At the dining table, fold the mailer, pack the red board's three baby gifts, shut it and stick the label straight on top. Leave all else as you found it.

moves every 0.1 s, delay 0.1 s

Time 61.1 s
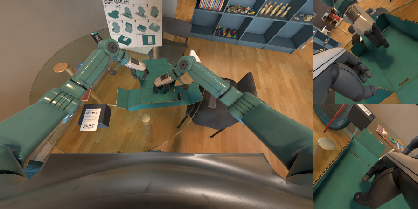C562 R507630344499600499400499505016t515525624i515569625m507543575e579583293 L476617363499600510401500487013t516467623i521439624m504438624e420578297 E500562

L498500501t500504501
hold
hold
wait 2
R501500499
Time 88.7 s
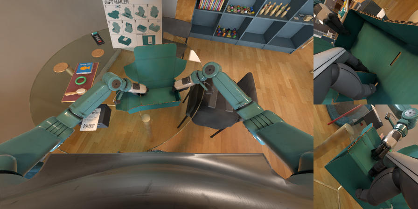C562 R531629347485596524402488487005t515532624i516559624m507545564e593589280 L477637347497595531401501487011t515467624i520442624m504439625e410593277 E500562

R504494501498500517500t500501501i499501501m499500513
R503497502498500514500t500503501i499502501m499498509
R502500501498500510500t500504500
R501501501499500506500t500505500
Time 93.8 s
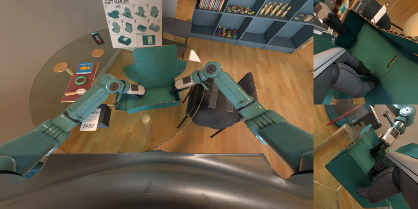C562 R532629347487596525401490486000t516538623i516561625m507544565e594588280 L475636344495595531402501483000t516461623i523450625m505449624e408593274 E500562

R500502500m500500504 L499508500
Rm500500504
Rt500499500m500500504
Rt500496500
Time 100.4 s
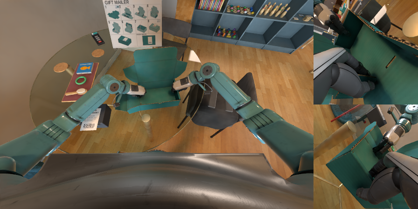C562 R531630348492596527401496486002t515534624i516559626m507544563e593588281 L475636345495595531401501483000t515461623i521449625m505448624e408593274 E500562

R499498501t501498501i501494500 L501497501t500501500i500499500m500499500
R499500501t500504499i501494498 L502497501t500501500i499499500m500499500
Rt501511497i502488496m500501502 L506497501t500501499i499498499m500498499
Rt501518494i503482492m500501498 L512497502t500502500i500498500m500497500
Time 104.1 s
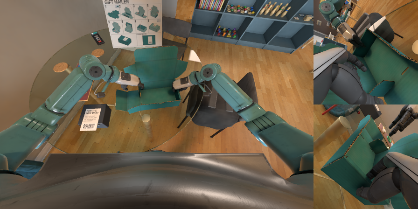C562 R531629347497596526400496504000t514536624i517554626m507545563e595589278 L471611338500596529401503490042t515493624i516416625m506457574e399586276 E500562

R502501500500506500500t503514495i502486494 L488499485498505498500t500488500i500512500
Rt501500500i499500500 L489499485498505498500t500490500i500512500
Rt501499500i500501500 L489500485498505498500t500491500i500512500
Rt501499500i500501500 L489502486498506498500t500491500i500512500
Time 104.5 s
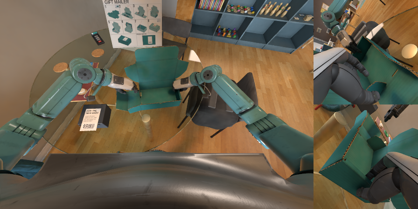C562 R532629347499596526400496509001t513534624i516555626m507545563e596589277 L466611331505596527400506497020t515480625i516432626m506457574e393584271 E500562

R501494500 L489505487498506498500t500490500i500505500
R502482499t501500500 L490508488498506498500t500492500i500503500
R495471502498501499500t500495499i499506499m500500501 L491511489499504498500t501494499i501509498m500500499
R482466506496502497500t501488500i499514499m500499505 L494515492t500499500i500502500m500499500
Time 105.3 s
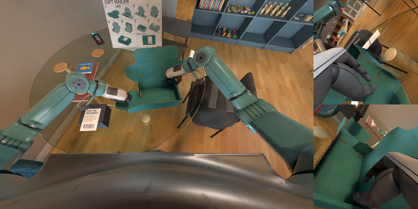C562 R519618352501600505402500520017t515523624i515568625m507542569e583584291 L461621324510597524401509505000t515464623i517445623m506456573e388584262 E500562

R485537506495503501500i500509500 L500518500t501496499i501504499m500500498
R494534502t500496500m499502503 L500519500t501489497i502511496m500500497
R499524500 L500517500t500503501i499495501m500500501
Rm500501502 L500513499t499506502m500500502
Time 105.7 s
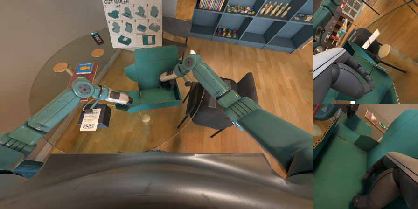C562 R515631353500600500402500522028t515517624i515577625m506543573e576586291 L461629324510597524401509505000t516461622i517447623m506457572e390586261 E500562

L500508499m500500502
R501500500
hold
hold
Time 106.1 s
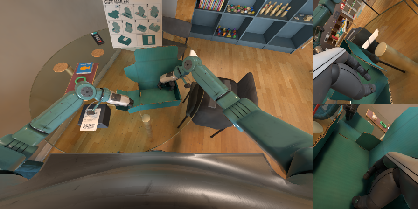C562 R515632353500600501403500522029t515517624i515577625m506543574e577586290 L461631324510597524401509505003t515467624i516440625m506457574e390587260 E500562

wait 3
R500500499 L500499501
hold
R500500499
hold
hold
L500485500t500497500i500502500
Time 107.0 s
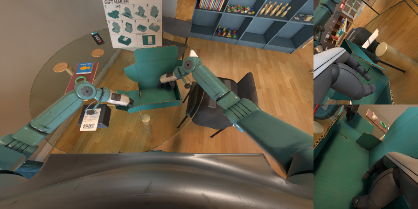C562 R515632353500600501403500522029t515517624i515577625m506543574e577587290 L461631324510597524401509505003t515467624i516440625m506457574e390587260 E500562

L500471500t500495500i500504500
L500465500
L501469497499499500500t500496500i500504500
L507478487499495500500t500496500i501504500
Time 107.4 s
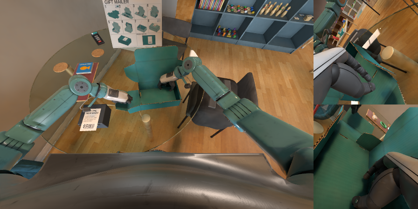C562 R515632353500600501403500522029t515517624i515577625m506543574e577587290 L461619324510597524400509505000t515462624i516444625m506457574e388583263 E500562

L513489476500490500500t500496500i501504500
L517500468500486500500i500504500e499509477
L517509468500486500500t501493498i501508498m500500499
L512522478500490500500t502483493i503518492m500500497
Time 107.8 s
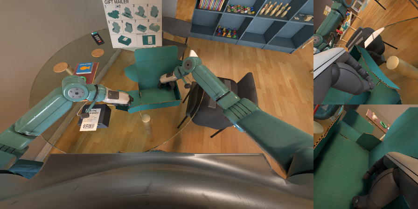C562 R515632353500600501403500522029t515517624i515577625m506543574e577587290 L466616314506597525401508489000t515459625i516447626m506457574e387586255 E500562

L505531490t502480492i504520491m500500497
L501533497t501488496i501511496m500500497
L499527501t500498499i499502499m500500497
L495516510500503500500m500500497
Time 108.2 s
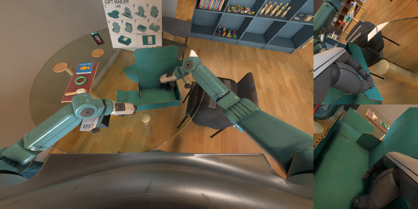C562 R515632353500600501403500522029t515517624i515577625m506543574e577587290 L468628309504597525402508483000t515458624i517448626m506457570e389589249 E500562

L491505520500507500500m500500497
L489500526500509500500m500499498
L488500526500509500500i501503499
L488500526500508500500m500500501
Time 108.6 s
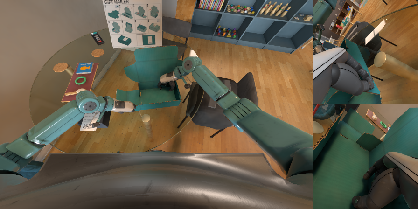C562 R515632353500600501403500522029t515517624i515577625m506543574e577587290 L465631318506597525401508493000t515459624i517448625m506456567e388587257 E500562

L489500525500508500500
L491500521500507500500
L494500515500505500500t500498499i500503499
L497500508
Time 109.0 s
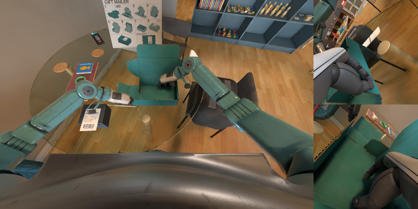C562 R515632353500600501403500522029t515517624i515577625m506543574e577587290 L461631327509597524400509504000t515459624i518447626m506456568e390585264 E500562

L499500502500501500500
hold
hold
R496507501499499500500
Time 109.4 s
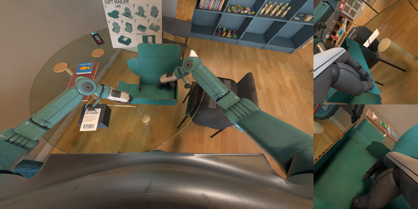C562 R515632353500600501403500522029t515517624i515577625m506543574e577587290 L460631329510597524401509505000t515459624i517447626m506456568e390585264 E500562

R493515501500498500500 L499500500
R495516501500498500500 L497500500500499500500
R498513500 L494500502500497498500
R500510500 L494501511500496489500
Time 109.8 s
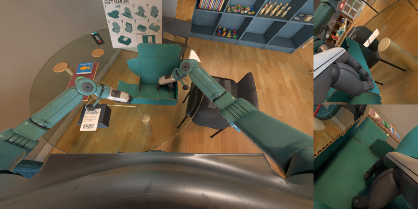C562 R513637353500600500402500520029t515517624i515577625m506543574e574587291 L459631329510597524400509504000t515459624i517447626m506456568e390585263 E500562

R501512499 L496503521499496479500
L500504526495496474500
R502512499t500502501 L506504527492497474500
Ri499502501 L513502525491499483500
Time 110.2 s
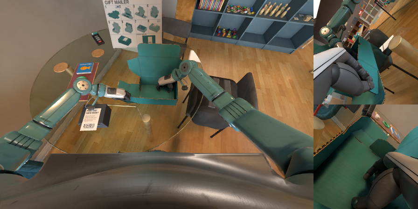C562 R513637354500600501402500520030t515515624i515576625m506543574e573587291 L460631337537591520408538497000t514459624i517448625m506456568e397590266 E500562

L519501521490501494500
L523502516490503500500
Rt500503500 L526503511490505502500
Ri499503501 L527502506490505505500
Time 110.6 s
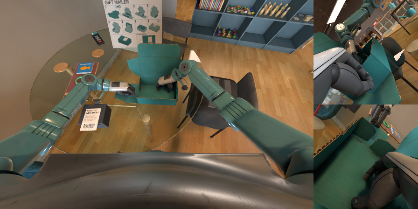C562 R513637354500600500402500520029t515515625i515575625m506543574e573587292 L468632344546588506412547494000t514459624i517448625m506456568e407590278 E500562

Rt500504500i499504501 L528502502490504508500
L527502496490503509500
L524502492490503508500
R502513499t500504500i499505500 L519502489491503507500
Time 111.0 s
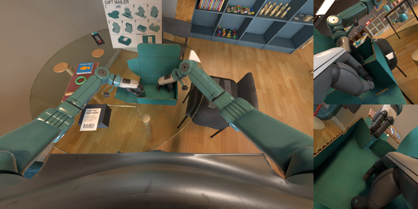C562 R513637354500600501402499520029t515516625i515575626m506543574e573587291 L479633343536593490407536493000t514459624i517448625m506456568e414588285 E500562

L514501488493502506500
Rt500505500 L509500488496501505500
Ri499505500 L506500491498501504500
L503501495
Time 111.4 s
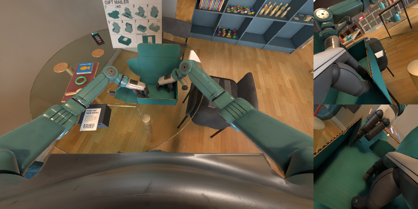C562 R513637354500600500402500520029t515516625i515576625m506543574e573587292 L484633337528594482404527493000t514459624i517448625m506456568e414588286 E500562

Ri499505500
hold
Li501502500
Rt500505499i500505501
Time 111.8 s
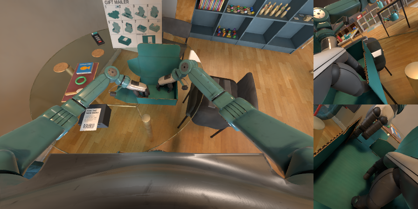C562 R513637354500600500402500520029t515516625i515577625m506543574e573587292 L485633336527594481404526493000t514459624i517448626m506456568e414588286 E500562

hold
Ri499505501 Li500502499
L500501501
Rt499505500 L498501504500500498500
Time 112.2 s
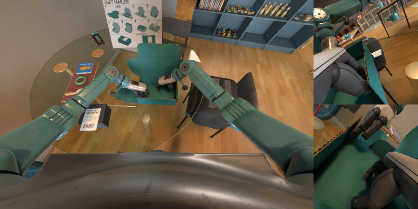C562 R513637354499600501402499520029t516516624i515576625m506543574e573587291 L485633336527594481404526493000t514459624i518448626m506456568e414588286 E500562

L496498508500500497500
Rt499506500 L494484511502499497500
L494469511503499497500
L492461510504499496500
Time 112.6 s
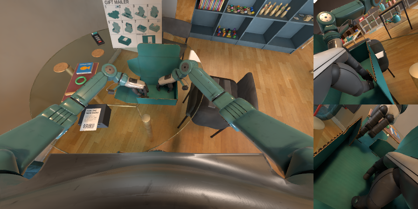C562 R513637354499600501402499520029t515516624i515576626m506543574e573587291 L483626340531594484405530493000t514459624i518448626m506456568e413587286 E500562

Ri499506500 L490463510503497496500t501497499
L476475512498487497500
L463489515493476497500e470496481
L455496516491470497500
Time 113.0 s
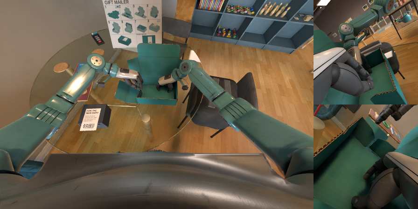C562 R513637354500600500402500520029t515517624i515577625m506543574e573587291 L473615344538592489409534475000t515459624i517447626m506456568e404584283 E500562

L454496516491469497500i500503499
L455497515491470497500
L456500514490471496500
L457506511488474491500
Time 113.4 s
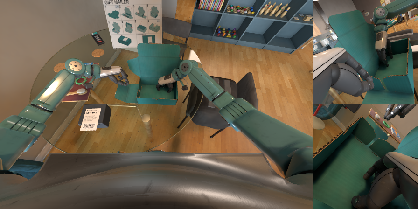C562 R513637354500600500402500520029t515517624i515577625m506543574e573587291 L455613351546589495432532434000t515459624i517448626m506456568e392582272 E500562

L458513508486478485500
L459520506485481481500
L461522504485482480500
L469520502487486483500
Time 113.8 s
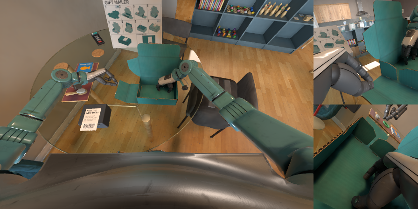C562 R513637354500600500402500520029t515517624i515577625m506543574e573587291 L438619353568573494463528412000t515459624i517448626m506456568e390585265 E500562

Ri499505501 L478515502491490488500
L488509502495495494500
hold
L500501501
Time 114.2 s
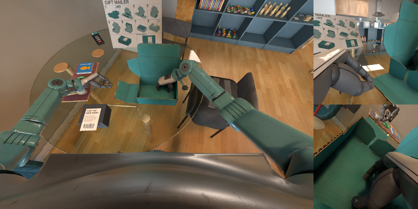C562 R513637354499600501402499520029t515517624i515577626m506543574e573587291 L432622353577564495474524406000t515459624i517448626m506456568e392587264 E500562

hold
L500503501
L502514502499499499500
Ri499506500 L504525502497498498500
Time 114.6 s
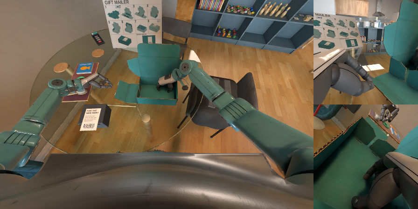C562 R513637354499600501402499520029t515517624i515577626m506543574e573587291 L433624353577564495474524406000t515459624i517448626m506456568e393588265 E500562

L505531502497497498500
L507530502497498498500
L518522501
L530513500e508507497
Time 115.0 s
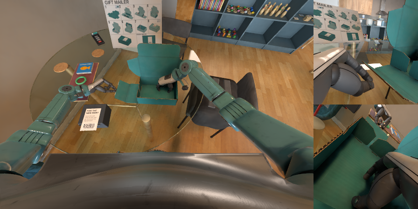C562 R513637354500600500402500520029t515517624i515577625m506543574e573587291 L437635353579561495478521405000t515459624i517448626m506456568e399592267 E500562

L532507499e505506495
L526503500
L520502500501500500500
L517502499501501500500i500502499
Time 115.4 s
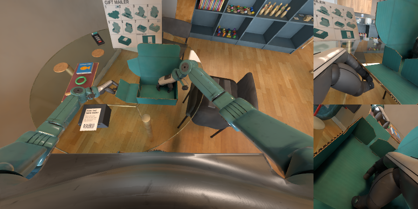C562 R513637354500600500402500520029t515517624i515577625m506543574e573587291 L449637352579562495477521405000t515459624i517448626m506456568e401594265 E500562

L517501499502502500500t500500499i500500499m500500502
L517500499505503500500t500504500i500496501m500500504
L513497498513507499500t500508500i499490501m500500506
L510494497520512499500i499491501
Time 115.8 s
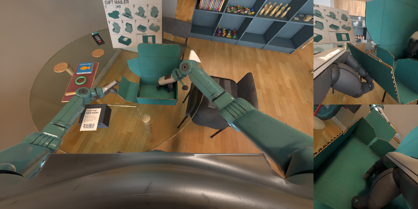C562 R513637354500600501402500520029t515517624i515577625m506543574e573587292 L454636352578562498473531409000t514463623i517445625m506456572e404596265 E500562

L510495496522513499500t500507500i498489500
R500503503i500505500 L500503503499500500500 B500500500
R499503504499500500500i501504500 L499508504t500505501i498491500 B500500500
Rt500502500 Lt501503501i499492500
